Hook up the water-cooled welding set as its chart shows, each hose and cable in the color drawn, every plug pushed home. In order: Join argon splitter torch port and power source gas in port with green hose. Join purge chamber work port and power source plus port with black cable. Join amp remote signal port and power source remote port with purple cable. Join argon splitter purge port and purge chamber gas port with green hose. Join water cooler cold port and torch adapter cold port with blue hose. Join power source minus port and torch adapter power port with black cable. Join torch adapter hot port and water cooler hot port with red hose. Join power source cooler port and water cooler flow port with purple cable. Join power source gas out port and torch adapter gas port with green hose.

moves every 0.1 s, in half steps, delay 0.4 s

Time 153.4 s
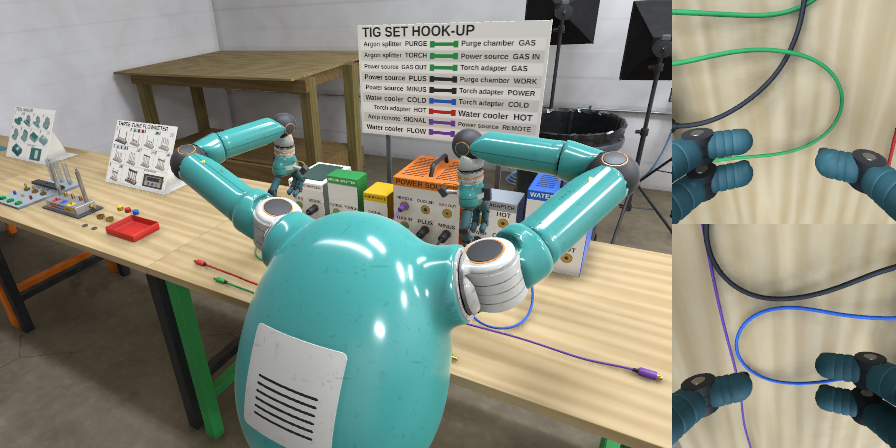C526 R572646509511599494553500585039t500471630i512527631m488527630e622592463 L446646590490599507443501418039t500528630i512473631m488473630e397595535

hold
B496503500
B488509500
B479516499
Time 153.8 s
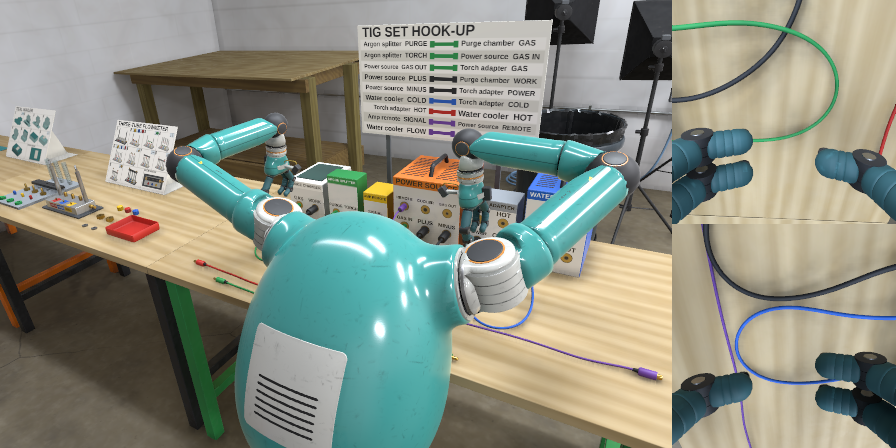C526 R572646509511599493553500585039t500471630i512527631m488527630e622592463 L441646591489599506448500415039t500528630i512473631m488473630e396596534

B472522499
B466527499
L497500500 B461531498
B458534498
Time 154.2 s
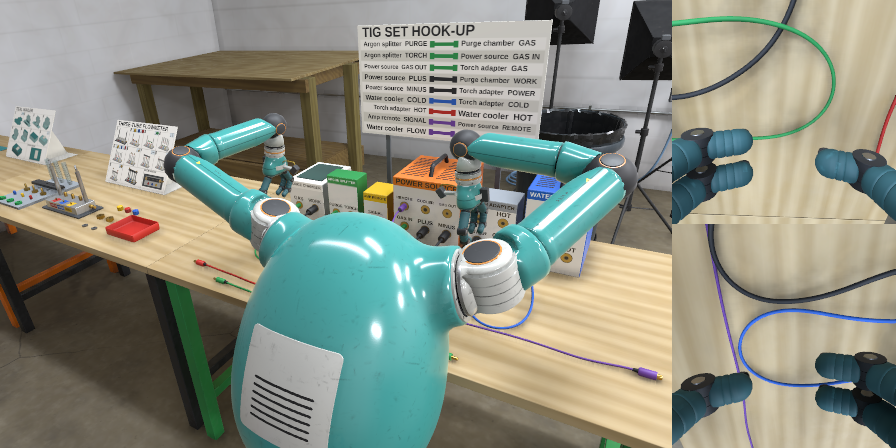C526 R569647508510599493553500585039t500471630i512527631m488527630e619592462 L438646590489599506448499415039t500528630i512473631m488473630e394596533

B457535498
B457535499
B458533499
B462530499
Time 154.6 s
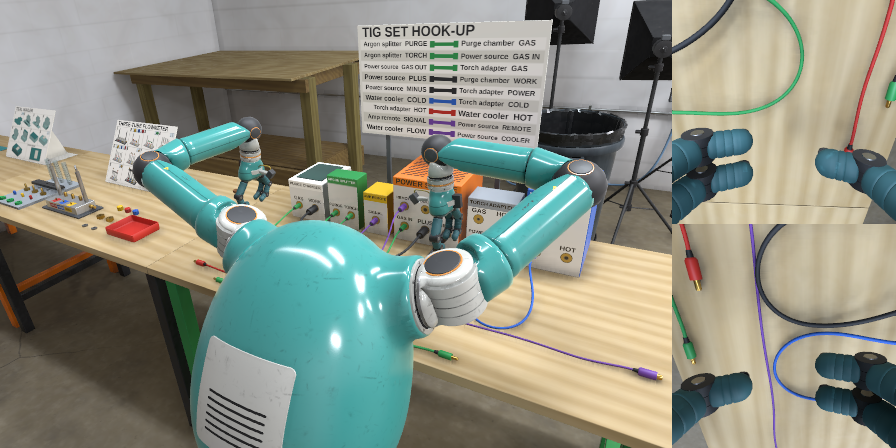C526 R550647500510599493553500585039t500471630i512527631m488527630e603592455 L420646584489599506447500415039t500528630i512473631m488473630e377596528

B467526498
B473521498
R503502503 B480516499
B488510500
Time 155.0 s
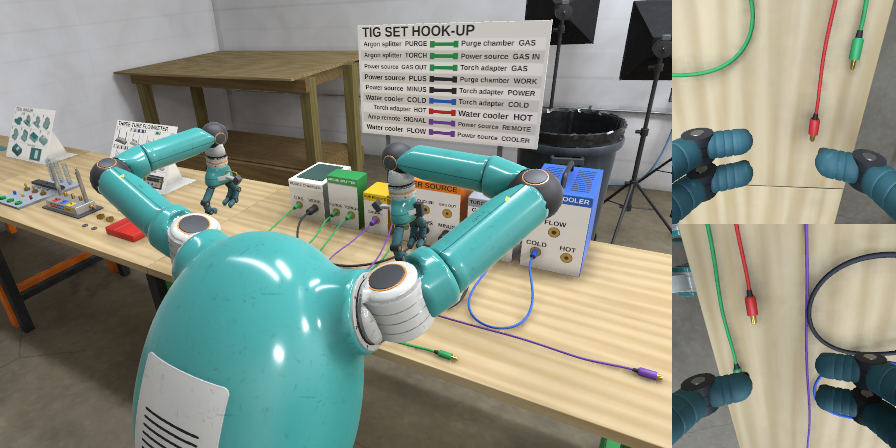C526 R528646492511599493553500585039t500471630i512527631m488527630e580592447 L397646576489599506447500415039t500528630i512473631m488473630e355596520

hold
hold
hold
hold
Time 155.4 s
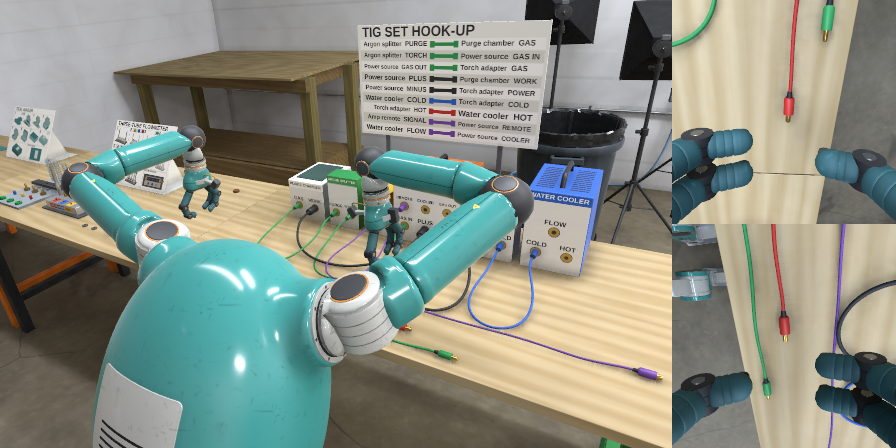C526 R515646487511599493554500584039t500471630i512527631m488527630e565592441 L385646572490599507447500415039t500528630i512473631m488473630e340596515

hold
hold
hold
R504522498t500503500i500498500m500499501 L496522502t500497500i500502500m500501500
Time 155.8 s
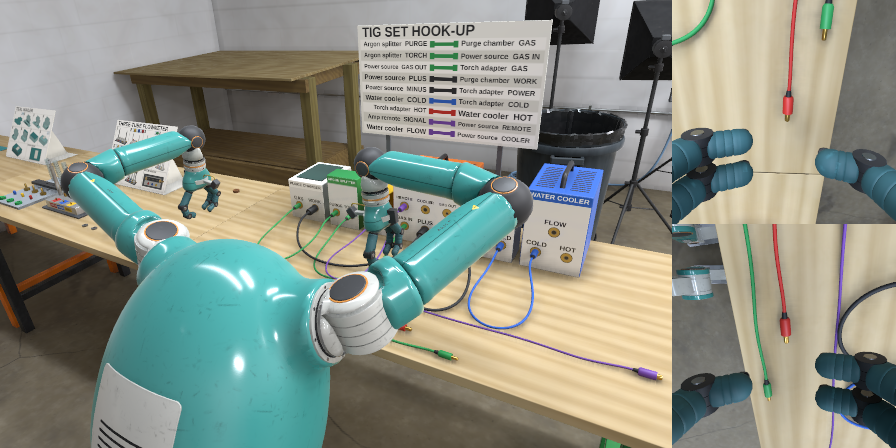C526 R515647487511599493554500584039t500471630i512527631m488527630e564592441 L385646572489599506447500415039t500528630i512473631m488473630e339596515

R508546496t500503499m500499500 L490546502i500501500
R512568494500498500500t500506498i500496499m500496499 L485568506t500494498i500504499m500504499
R517580495t500501499i500499499m500499499 L485582509t500499500i500501500m500501500
R517588495t500504499i500496499m500496499 L484590507t500496498i500504499m500504499
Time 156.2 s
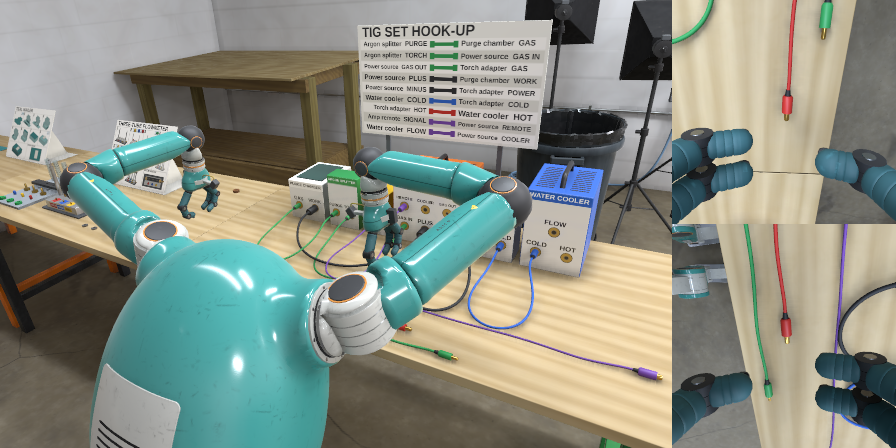C526 R515647487511599493554500584039t500471630i512527631m488527630e564592441 L385647572489599507447500415038t500528630i512473631m488473630e339596515

R516590493500498500500t500499501i500500501m500499501 L482590506t500503501i500500501m500500501
R516590493t500501500i500498500m500498500e511538493 L481590508t500499500i500503500m500502500
R515586494t500498501i500501501m500500501e511540493 L484588507501498498500t500502501i500499501m500499501
R511576496e507540498 L488578506
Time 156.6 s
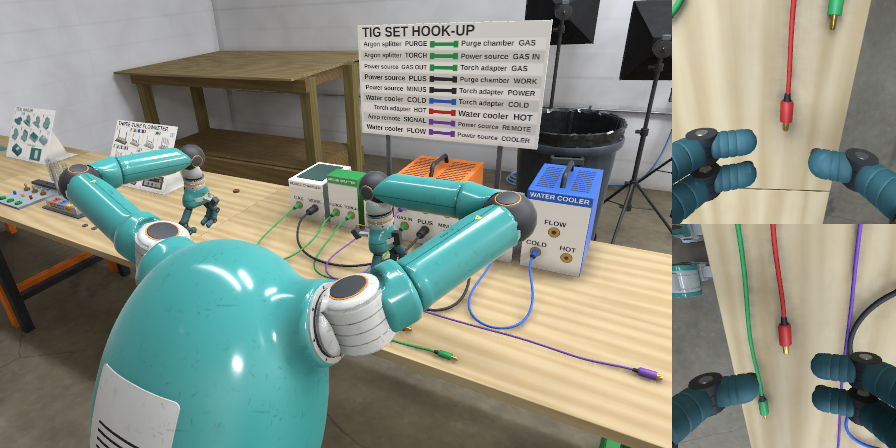C526 R518662486511599493553500585032t500476628i512524630m488525630e567599440 L381662573489599506447499415032t500524629i512475630m488475630e338596514

R505568497i500501500e503538503 L493568502i500499500
R502550501 L497550500
R500538500 L500538500
R500520500 L500520500
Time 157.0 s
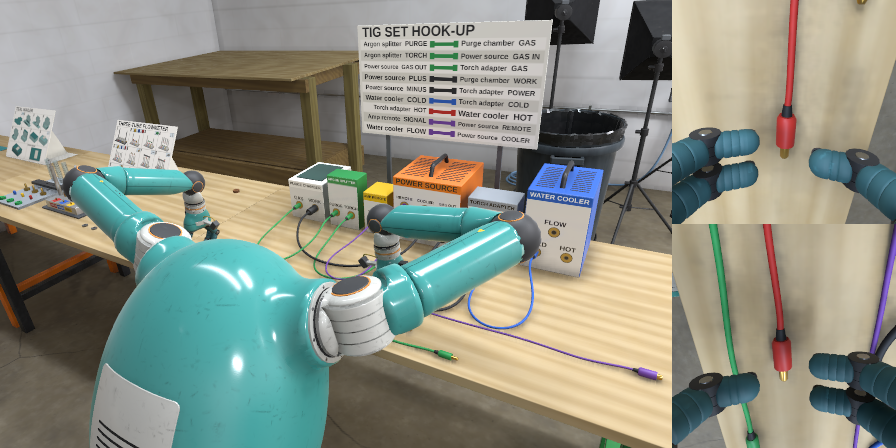C526 R521681485511599493552500585031t500476629i512523631m488524630e569608439 L378682574489599506447500415031t500524629i512477631m488476630e339598516

L500506500
hold
hold
R497502500t500505500i500495500m500495500 L500502500t500495500i500505500m500505500
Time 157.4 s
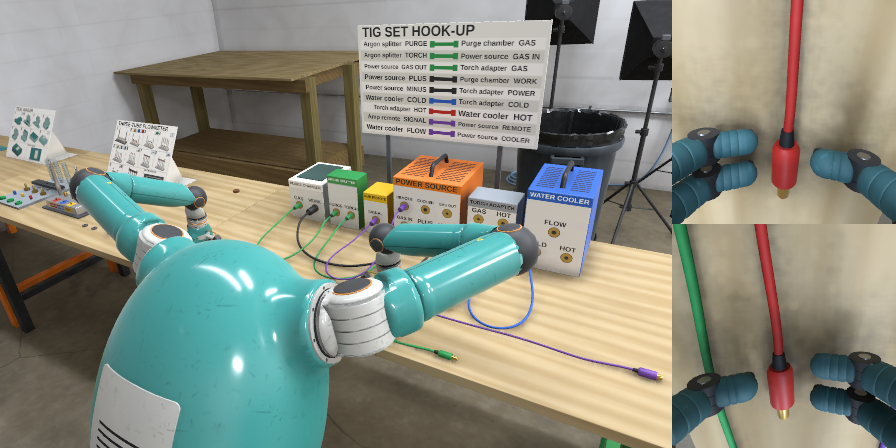C526 R521691484510599493552500585032t500475629i512524630m488524631e569615440 L377692575489599506447500415032t500525629i512476631m488476631e341600519

R497506500 L500504500
Rt500505500i500495500m500495500 Lt500495500i500505500m500505500
Rt500503500i500495500m500495500 Lt500497500i500505500m500505500
Ri500495500m500495500 Li500505500m500505500
Rt500502500i500495500m500495500 Lt500498500m500505500
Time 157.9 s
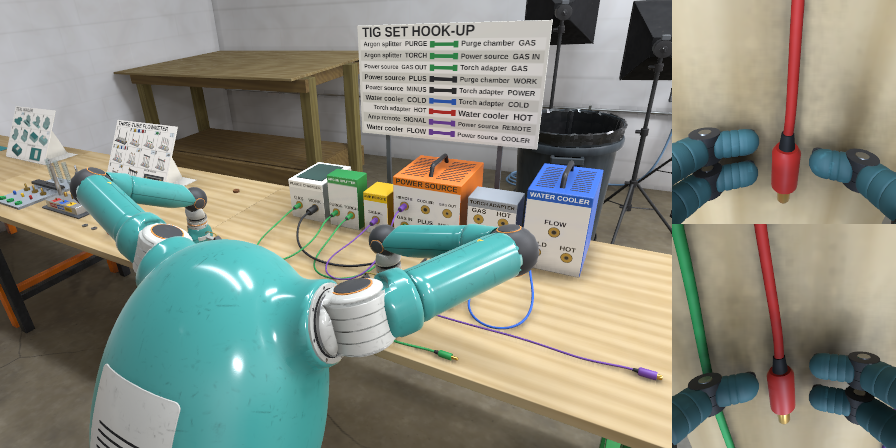C526 R521692485511599493552500585029t500477629i512522630m488522631e569616440 L377692575490599507447500415029t500523629i512478630m488477631e341601519

Rt500503500i500495500m500495500 Lt500497500i500504501m500505500
Rt500504500i500495500m500495500 Lt500496500i500504501m500505500
Rt500504500i500495500m500495500 Lt500496500i500504501m500505500
Rt500499500i500495500m500500499 Lt500501500i500505501m500500499
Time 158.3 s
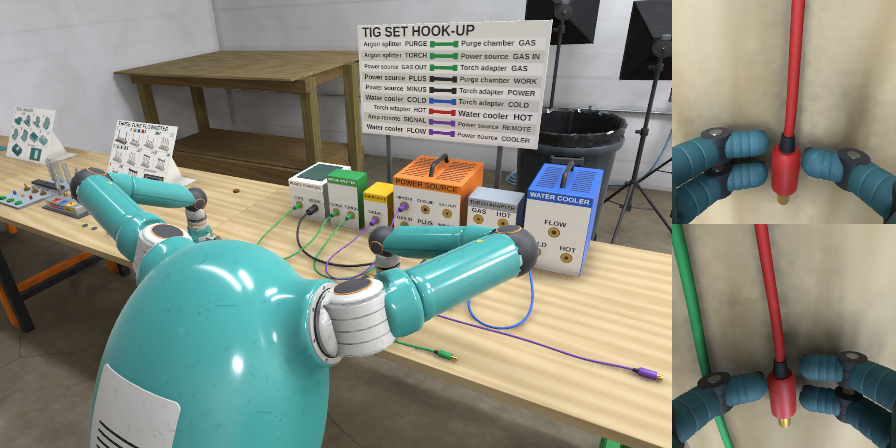C526 R521692485511599493552500585019t500481629i512517630m488516631e569616440 L377692575490599507447500415019t500519629i512484630m488483631e341601519

Ri500495500m500501499 Li500505500
Rt500501499i500500499m500498499 L500502500t500496498i500502499m500504498
Rt500509496i500497498m500493498 Lt500488493i500505496m500510495
Rt500515491i500492494m500488494 Lt500482489i500509493m500514493
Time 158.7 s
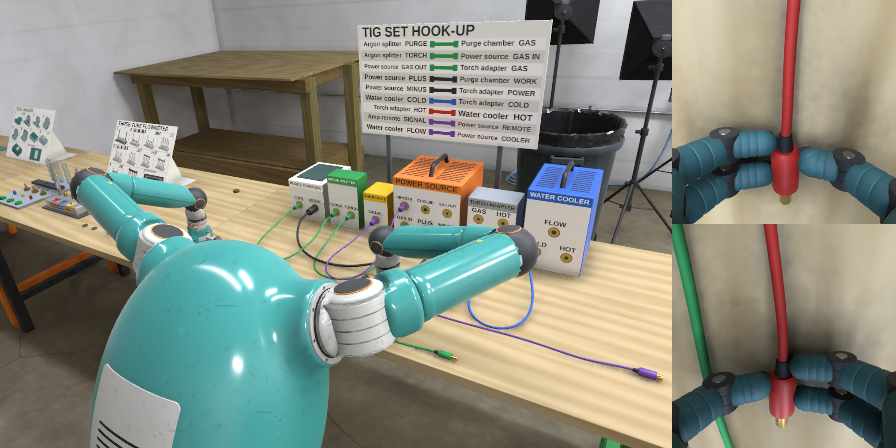C526 R521692485511599493552500585012t500483630i512511631m488513631e569616440 L377692575490599507447500415012t500517630i512488631m488487632e341601519

Rt500518488i500487492m500485491 Li500511494
Rt500517489m500484491 Lt500488494i500509496m500511495
R500496500 L500496500
R496482499t500517489i500487493 L503474497
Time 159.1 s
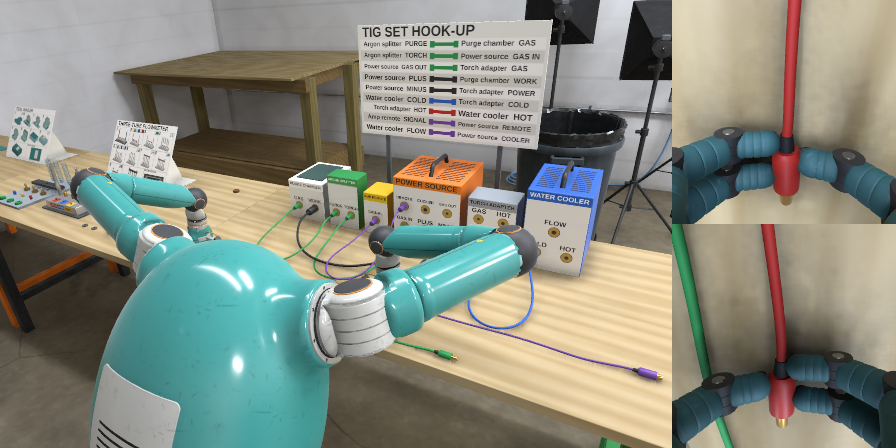C526 R521692485511599493552500585010t500484629i512510630m488512631e569616440 L377692575490599507447500415010t500516629i512490630m488488630e341601519

R493462499t500518489 L505446494m500512494
R493448499500498500500 L513422487500508500500
R493444499500494500500 L524408480500516500500
R496450499500484500500 L532404480500522500500t500487493i500510495m500513494
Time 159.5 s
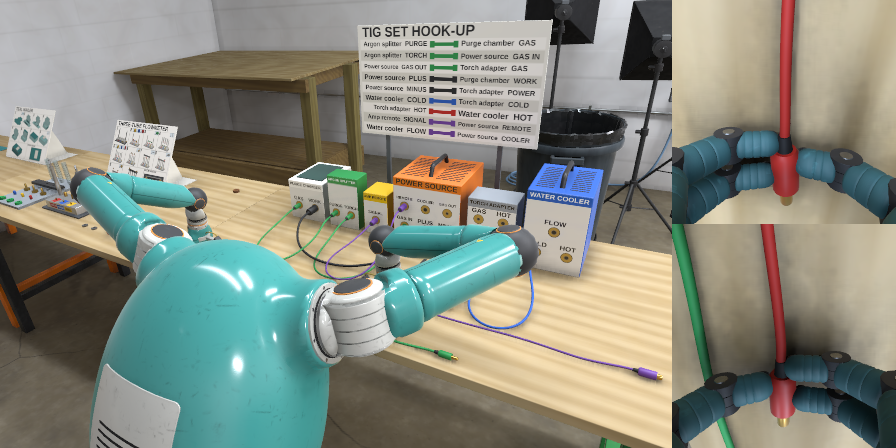C526 R521692485511599493552500585009t500485629i512508630m488512631e569616440 L377692575489599506447500415009t500515629i512490630m488488630e341601519

R498458499500476500500 L538406479499526502500t500485491i500512493m500514493
R503460500500472500500 L542408477499528502500t500484490i500513493m500515492
R503460500500470500500e500472490 L543408476500530500500t500483489i500514492m500516491
R504460498500470500500 L548414472500530500500
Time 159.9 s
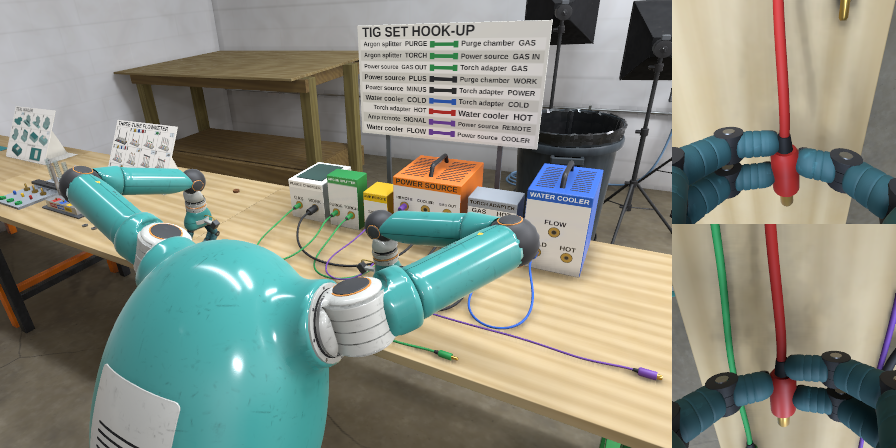C526 R519681484511599494549500587008t500485630i512509630m488512631e569611440 L381674571490599508441501419009t500515629i512490630m488488630e338598515

R503462497498472499500 L556422466499530502500t500484490i500512493m500515492
R504464498498472499500 L566436461497532500500i500513493
R503462500500470500500 L577446457498532499500t500483489i500513492m500516491
R504462498500470500500 L582460450500532500500
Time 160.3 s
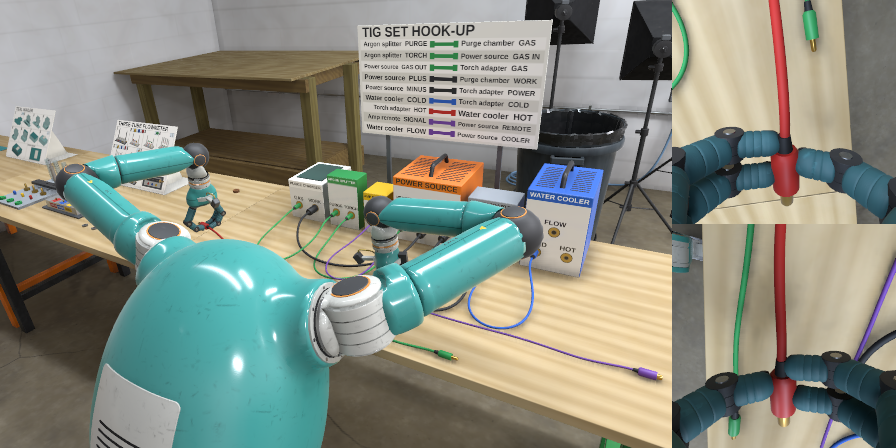C526 R520672484512599497529499596008t500485630i512509630m488512631e569606438 L390654566492599510425501434008t500515629i512490630m488488631e337596513

R504460498500470500500 L584474447500530500500
R504462498500472500500 L587482447497530500500e548486539
R504464498500472500500 L587486447497530500500e555482540
R505464497500472500500 L588486445500528500500e561482539
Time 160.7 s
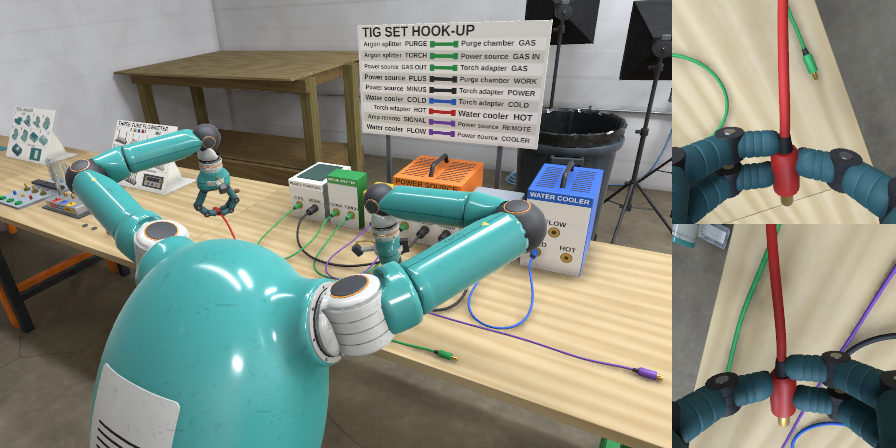C526 R520664484513599499508500600008t500485630i512509630m488512631e570602436 L405641557494599511411500454008t500515629i512490630m488488631e342594517

R505464497500470500500 L588488445500528500500e568484540
R505464497500470500500 L588488445498528499500e573482536
R508464496500472500500 L587486447498528499500
R507466495500472500500 L587488447498530499500
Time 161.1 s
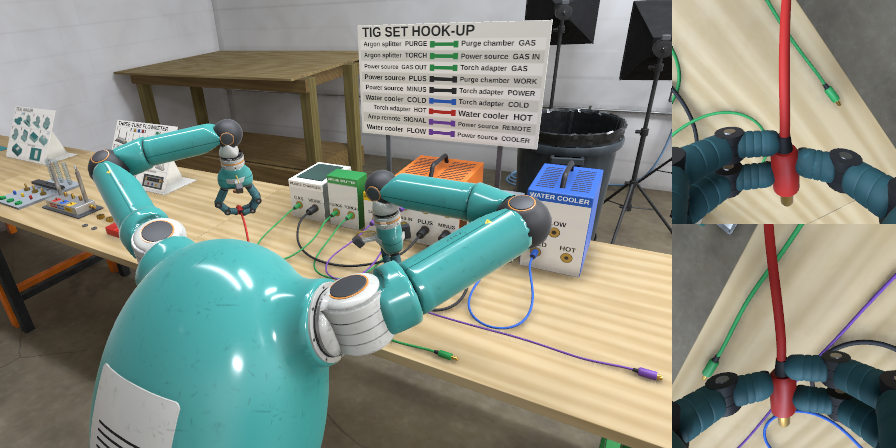C526 R521656484513599502486500599008t500485630i512509630m488512631e570598433 L424637546496599512403499475008t500515629i512490630m488488631e352592526

R507468495500470500500 L588488445500530500500
R509466495500470500500 L588486445500528500500
R512466492498472499500 L588486445498528499500e592480510
R513464490500472500500e502484478 L587486447500530497500e592478500
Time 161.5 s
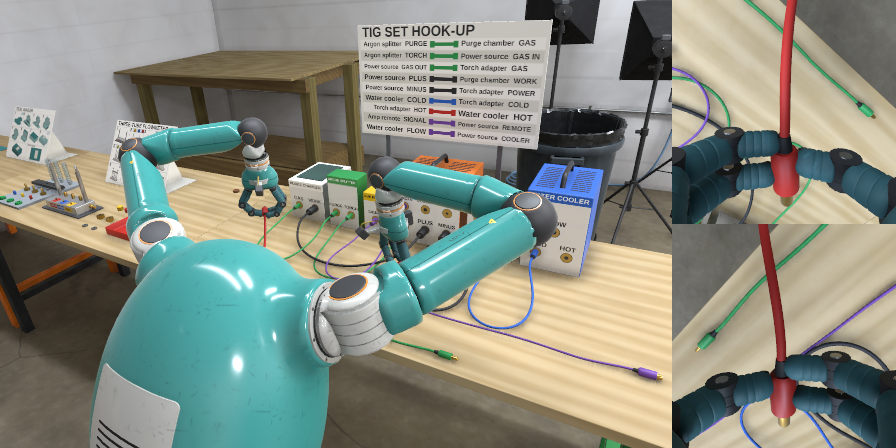C526 R523648483512599505465500594008t500485630i512509630m488512631e570595429 L443634534499599513400499496008t500515629i512490630m488488631e368588534

R513462490500472500500 L587488447500530497500e592482498
R516462490500472500500 L588488445498528499500
R516466490500472500500 L588488445500528500500
R517468488500470500500 L588486445500530500500
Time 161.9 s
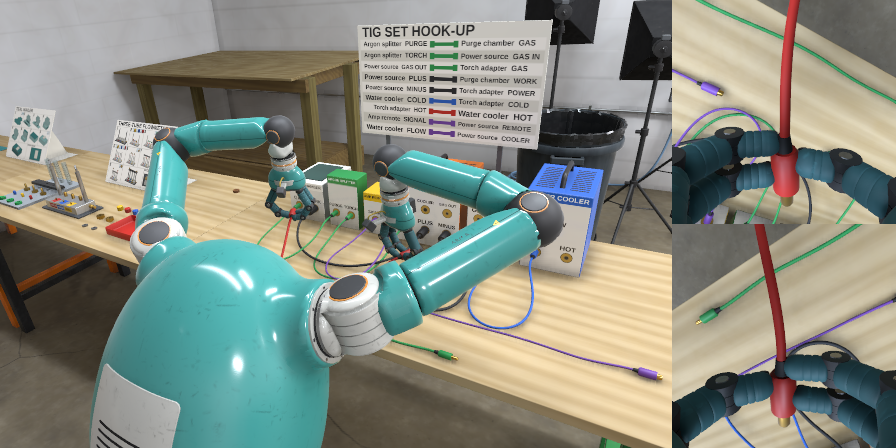C526 R525641482511599507445500584008t500485630i512508630m488512631e571593426 L462631522502599512402499518008t500515629i512490630m488488631e389584538

R519468487500470500500 L584486447500528500500
R519470487498472499500 L571490454498524499500e573492474
R517472488500476500500 L555492464500518497500
R509482495500484500500 L529496483501510498500
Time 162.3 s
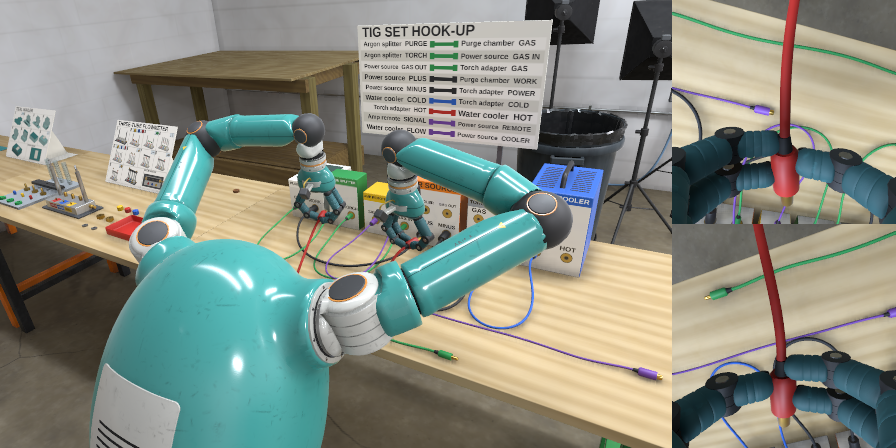C526 R528633480509599509428500570008t500485630i512508630m488512631e572591420 L482628511504599512408499539008t500515629i512490630m488488631e410581537

L509498495
hold
L499500502498500499500
hold
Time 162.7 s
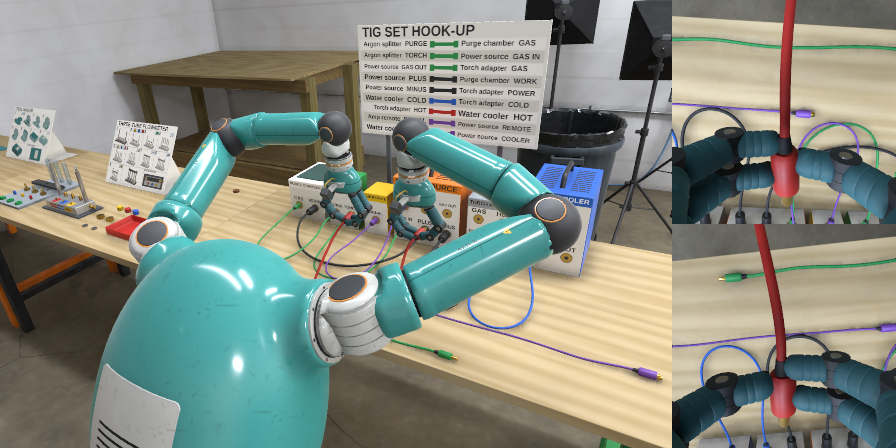C526 R532626477507599511416500555008t500485630i512508630m488512631e573590415 L496626502506599511415500553008t500515629i512490630m488488631e427579531

hold
B501498500
L500500500 B504495500
R501500498 B508491500
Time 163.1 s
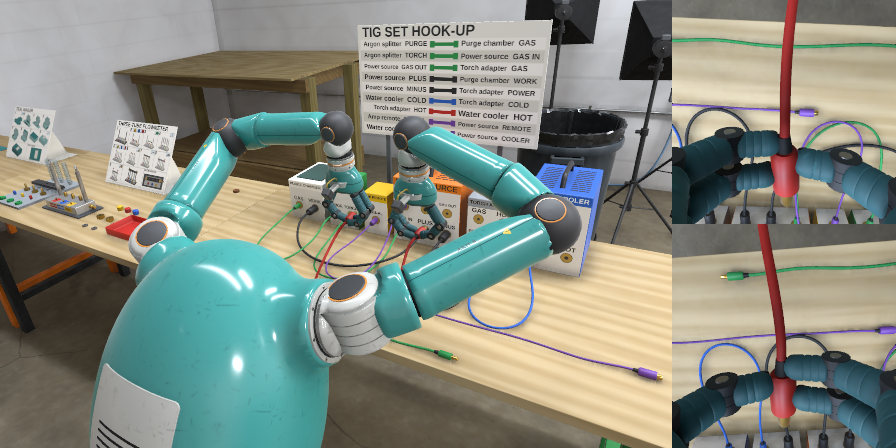C526 R532626477507599510415500553008t500485630i512508630m488512631e573590415 L496626502507599510416500554008t500515629i512490630m488488631e428579531

B513486500
B517481501
B520477501
B523474500
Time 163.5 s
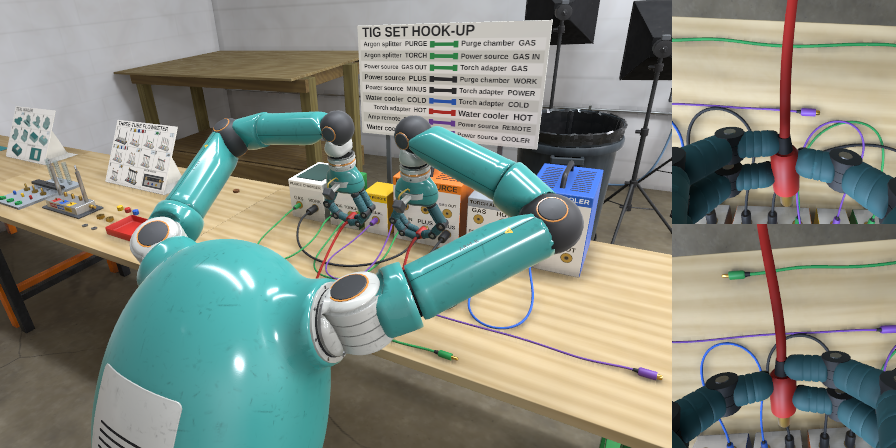C526 R533626477507599510416500553008t500485630i512508630m488512631e574590415 L497626502507599510416500554008t500515629i512490630m488488631e429580531

B525470500
B528467501
R503502500 B530465501
B531464501
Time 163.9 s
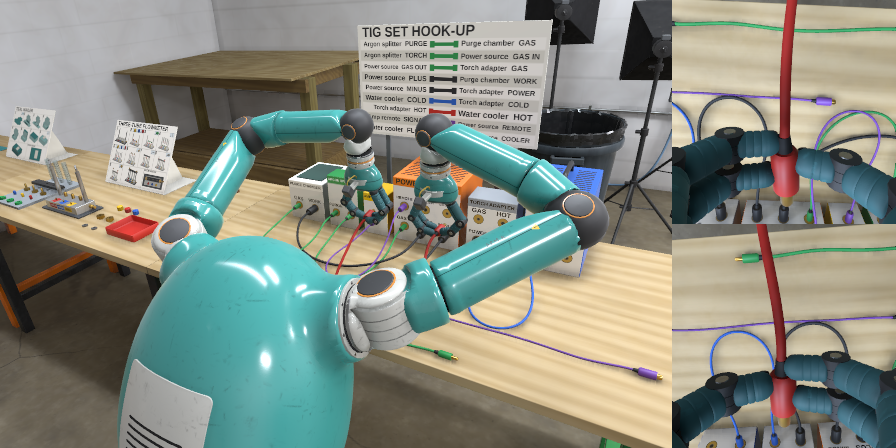C526 R545626479507599510415500553008t500485630i512508630m488512631e584590417 L509626504507599510416500553008t500515629i512490630m488488631e439580533

B532463501
B533463501
B533463500
B531464500
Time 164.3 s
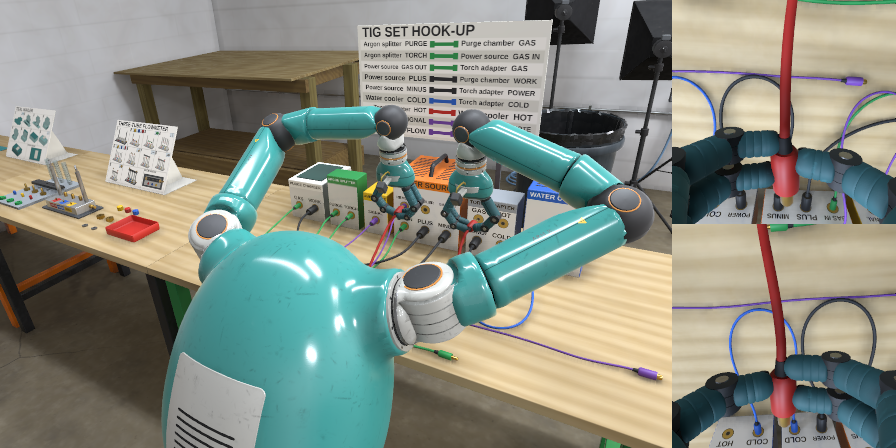C526 R564626482507599510415500553008t500485630i512508630m488512631e602590419 L528626506507599510415500553008t500515629i512490630m488488631e456580535

B530465501
B528467501
B526470501
B524473500
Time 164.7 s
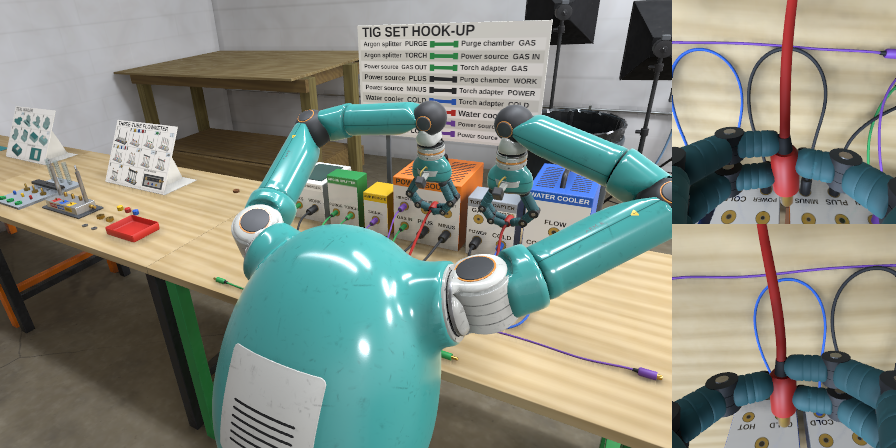C526 R585627485507599510415500553008t500485630i512508630m488512631e623590423 L549626510507599510415500553008t500515629i512490630m488488631e477580538

B521476500
B517480500
B513484501
B510489501
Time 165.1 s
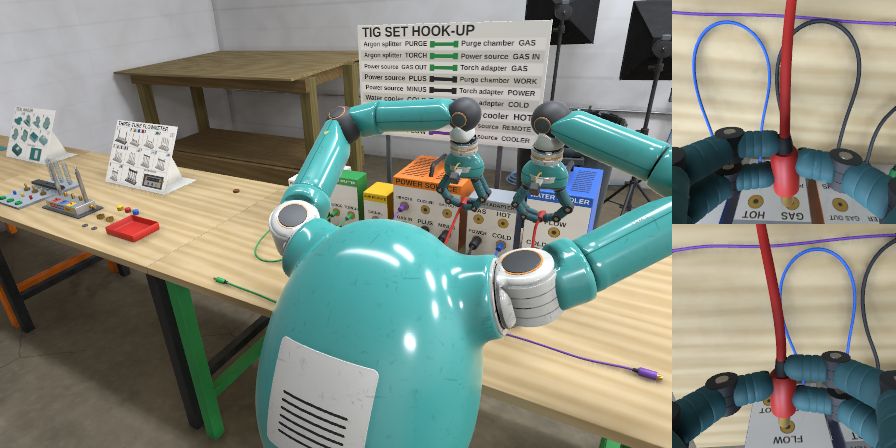C526 R603627488506599510415500553008t500485630i512508630m488512631e642590426 L567626513507599510415500553008t500515629i512490630m488488631e496580541

B506494500
hold
hold
hold
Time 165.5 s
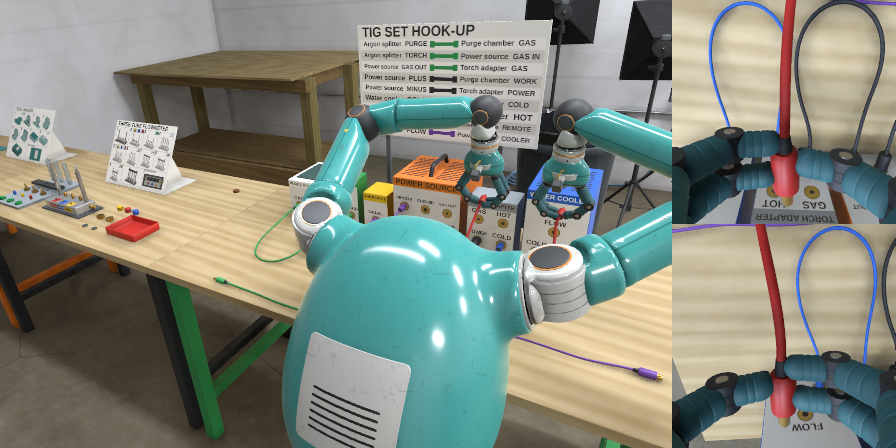C526 R613627490506599510415500553008t500485630i512508630m488512631e654590428 L577626514506599510415500553008t500515629i512490630m488488631e508580543

hold
hold
hold
hold
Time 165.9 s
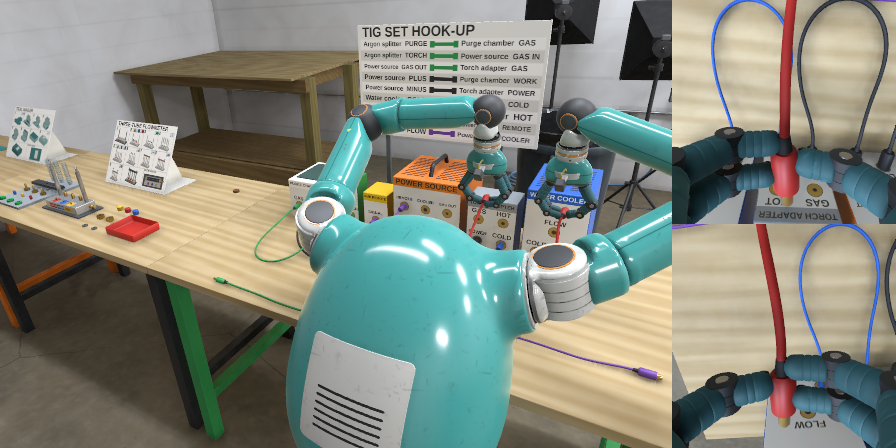C526 R614626490507599510415500553008t500485630i512508630m488512631e656590429 L578626515507599510415500553008t500515629i512490630m488488631e510580543

hold
R505522509 L505514509500502500500
R515548520 L514530521499504502500
R522572530499498502500 L523548532499504502500
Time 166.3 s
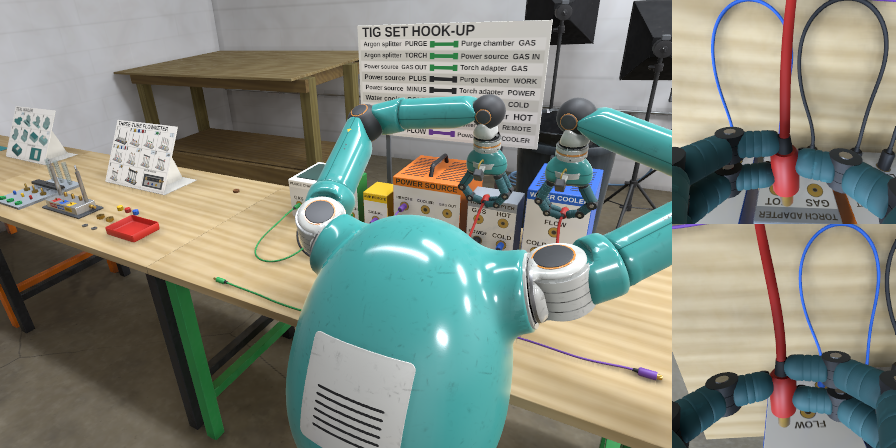C526 R614626490507599510415500553008t500485630i512508630m488512631e656590429 L578626515507599510415500553008t500515629i512490630m488488631e510580543

R525584536 L528556538497506500500
R527590537500498500500 L528562541497508500500
R525590536 L527562543499508502500
R524592537500498500500e505536517 L527564540500506500500e511536509
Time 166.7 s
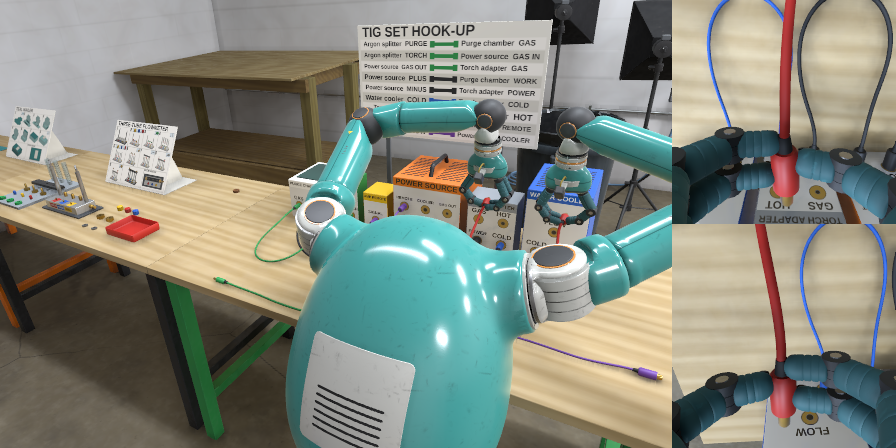C526 R616633493506599510415500553008t500485630i512508630m488512631e656592429 L580631518506599510416500554008t500515629i512490630m488488631e510582544

R525592536 L525568536500506500500e511534509
R523592535e502522510 L520572532e509538508
R522592533500500500500e501544521 L517572527e511542506
R520584532 L519558528498500499500e509536505
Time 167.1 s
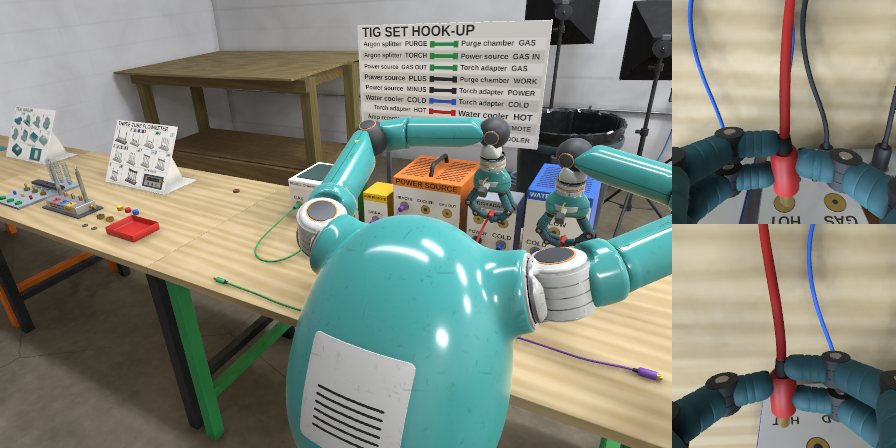C526 R622653501506599509414500551008t500485630i512508630m488512631e658602432 L586644527506600508419500559008t500515629i512490630m488488631e513591547

R522576530 L519548531e512528502
R525540539 L522520533
R523518539 L519508531
R515504525 L512500520
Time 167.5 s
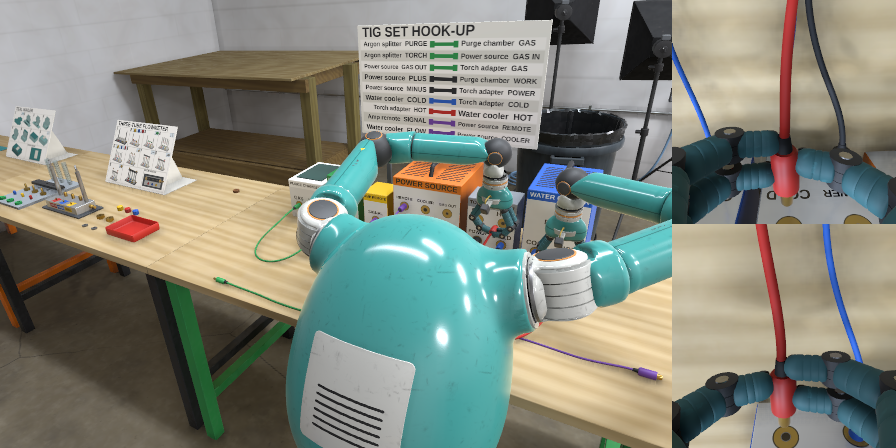C526 R626673508505600508414500551008t500485630i512508630m488512631e659609436 L591659533505600508420500561008t500515629i512490630m488488631e515599548

hold
R500498500 L500500500
hold
hold
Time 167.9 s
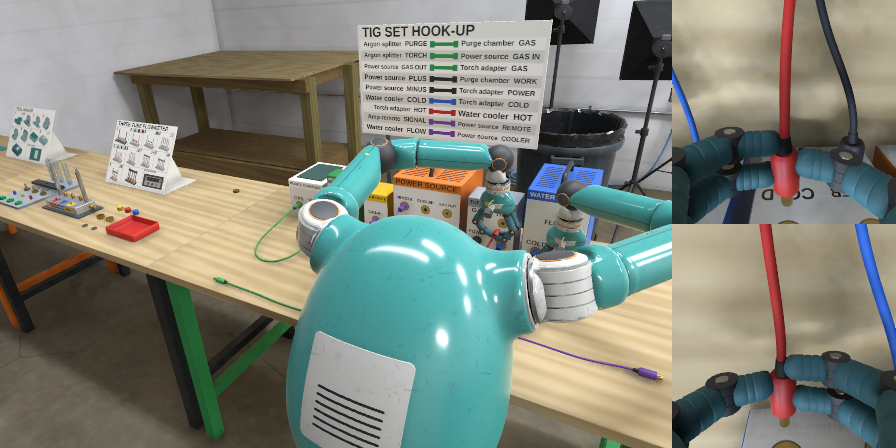C526 R631681516505599509414500551008t500485630i512508630m488512631e658616442 L595664540506600507420500561008t500515629i512490630m488488631e518603548

hold
R507498511 L507496511503500500500
R514496521501500498500 L514494521504500498500
R512496523 L515496523503500497500
R510498519 L513498519
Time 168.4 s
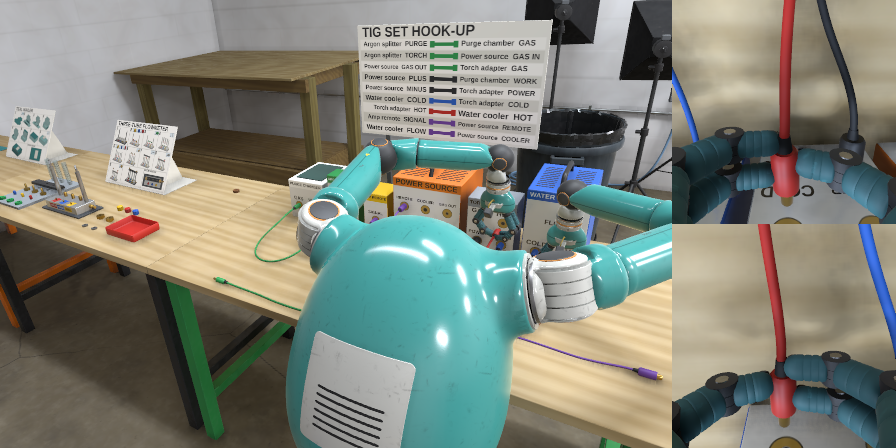C526 R632681516505599509414500551008t500485630i512508630m488512631e657616442 L595664540506600507420500561008t500515629i512490630m488488631e518603548

R510498519 L510500516
R510498516 L510500516
R509500515 L509500515
R509500515 L510500513
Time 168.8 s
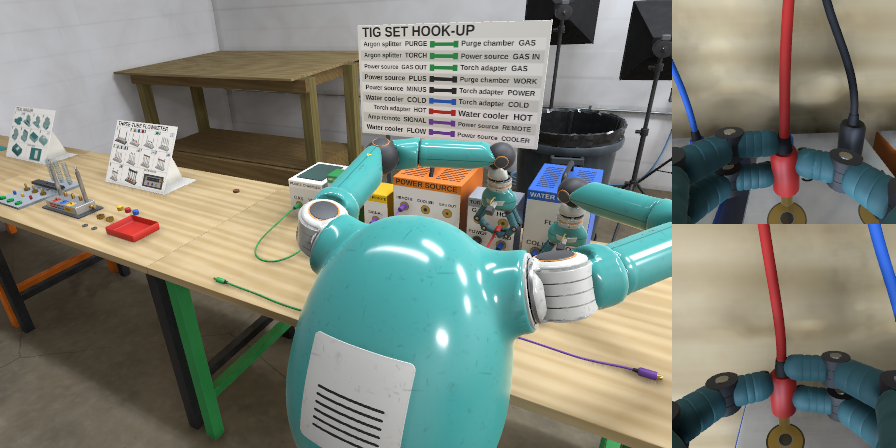C526 R634681520506599510414500551008t500485630i512508630m488512631e657617444 L597663544507599509420500561008t500515629i512490630m488488631e519603548

R510500516 L510500516
R510498519 L510500519
R514500521 L512498523
R514500521 L514500521
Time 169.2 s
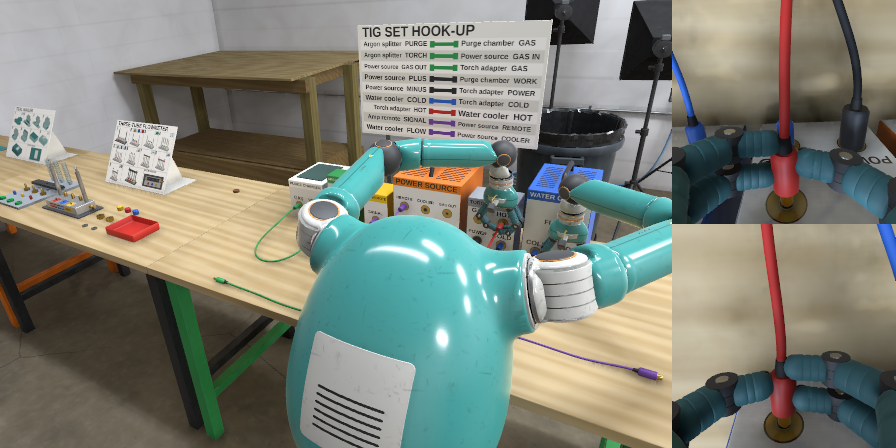C526 R636680523506599510414500551008t500485630i512508630m488512631e656617447 L599663547507599509420500561008t500515629i512490630m488488631e521604547

R512500520i500486491m500483490 L510500519503500500500
R507500513
R503500505 L502498504
R498500499 L497498497
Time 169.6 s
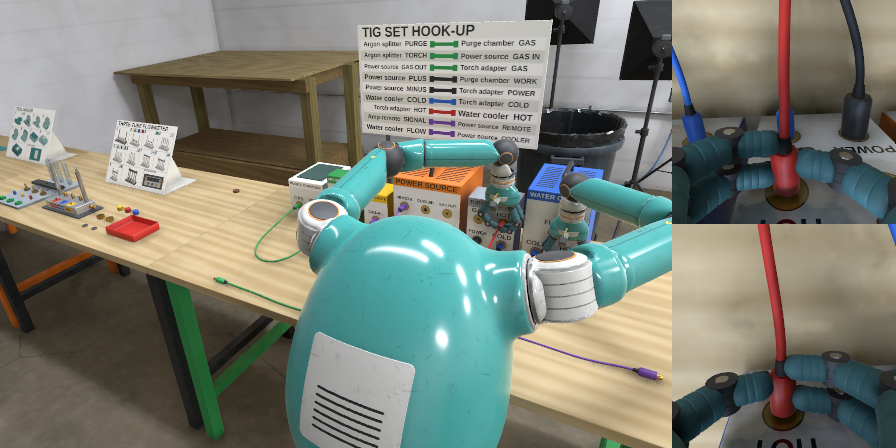C526 R637681526506599509414500551008t500485630i512508630m488512631e655618449 L601663550507599509421500561008t500515629i512490630m488488631e523605546

R497500497 L495500496
hold
hold
Rt500518488
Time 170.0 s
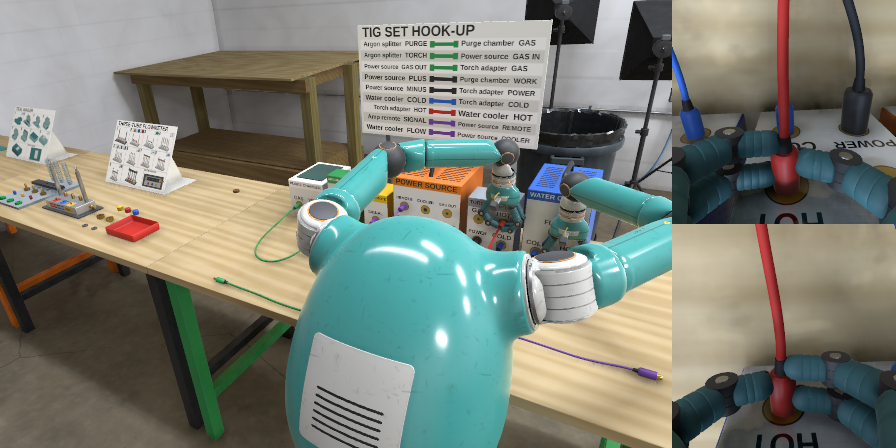C526 R638680527506599509414500551008t500485630i512508630m488512631e654618449 L602663551507599510421500561008t500515629i512490630m488488631e523605546

Rt500512492i500493495m500489494 Lt500489493i500507495m500510494
Rt500501498i500505499m500502498 Lt500501500i500496499m500498498
Rt500492500i500513500m500510499 Lt500509501i500487501m500489500
Rt500490500i500515500m500512499 Lt500511501i500486500m500488499
Rt500489500i500513501m500511500 Lt500511501m500489500
Rt500495500i500506500m500505500 Lt500505500i500495500m500495500
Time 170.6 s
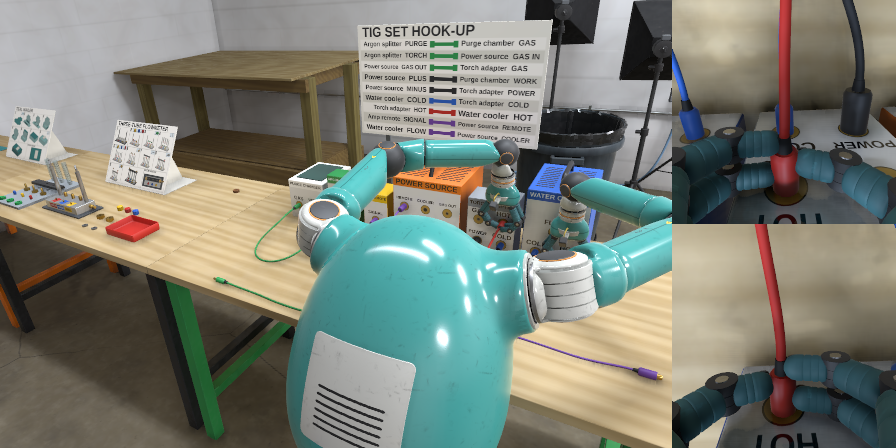C526 R638680526506599510414500551008t500485630i512508630m488512631e655618449 L602663551507599510421500561008t500515629i512490630m488488631e523605546

Rt500499500i500502500 Lt500501499m500499500
hold
Lt500499500
R500496500 L501494498
